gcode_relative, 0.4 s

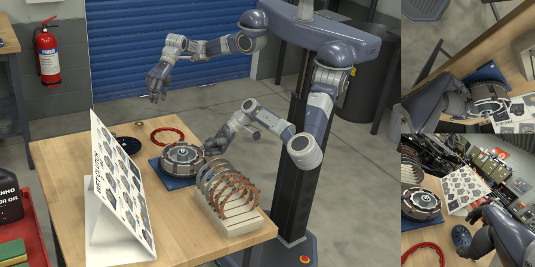R 513 -206 186, 26 17 -95, 79 52 31, 60, tips 15 10 125, 24 84 125, 6 84 126, -10 40 66, -22 39 59. L 460 18 63, 98 -15 -11, 14 15 98, 0, tips 15 -37 125, 17 -54 125, 6 -45 63, -10 -43 56, -22 -42 51. Base. Camera 1232 1084 950, -49 -69 -53, -83 55 5

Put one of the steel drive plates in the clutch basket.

T1 G91 G1 X-0.4 Y0.0 Z0.2 A0.0 B0.0 C0.0 S59.7
T2 G91 G1 X-31.6 Y22.8 Z56.5 A-8.6 B6.8 C5.2 S6.3
T2 M100 (thumb) 0.3 5.4 0.2
T2 M100 (index) 0.0 -5.0 0.4
T2 M100 (middle) 0.0 -0.3 4.5
T2 M100 (ring) 0.1 1.8 4.1
T2 M100 (little) 0.1 1.5 3.1
